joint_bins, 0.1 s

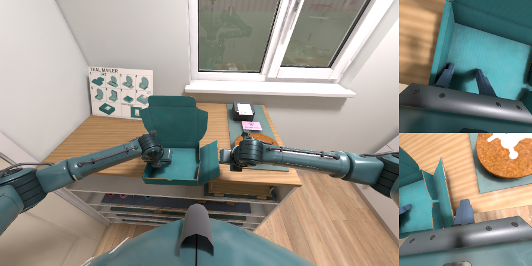R joints 61 43 -86 117 37 -73 85, 460 -125 936, 48 9 -87, -6 -99 -14, 0. L joints 54 37 -78 94 43 -70 59, 513 161 868, 35 -1 -94, -3 -100 0, 50. Torso joints 489. Base. Camera 110 -2 1423, 73 -1 -68, -1 -100 0

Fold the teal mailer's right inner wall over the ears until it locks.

126 127 127 127 126 129 129 1 128 128 128 128 128 128 128 116 128 128 128 128
